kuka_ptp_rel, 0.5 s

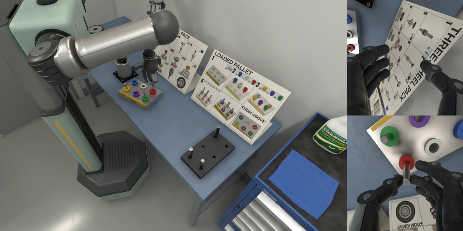R joints 104 4 -114 114 -64 4 91, 382 25 921, 0 0 -100, -30 96 0, 8, tips 0 -11 145, 23 25 146, 0 14 144, -23 25 146. L joints 143 49 -133 113 -78 30 16, 475 312 1125, -1 -1 -100, 63 78 -1, 50, tips 0 34 145, 23 -33 146, 0 -33 146, -23 -33 147. Torso joints 764. Base. Camera 328 -810 1667, 13 61 -78, 98 -20 0

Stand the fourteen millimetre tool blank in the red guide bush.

R: PTP_REL {A1 -1.45, A2 -0.48, A3 -1.02, A4 -0.81, A5 0.54, A6 -1.41, A7 -0.47}
R: GRIP(0.0)
L: GRIP(49.4)
